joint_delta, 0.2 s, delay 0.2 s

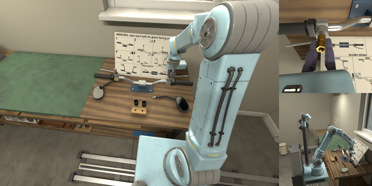R joints -12 24 -4 108 -12 56 -20, 525 68 157, 1 0 -100, -19 98 0, 16. Torso joints 490. Base. Camera 12 193 647, 58 7 -81, 12 -99 0

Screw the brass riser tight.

R406518370484574517957484 B500500500
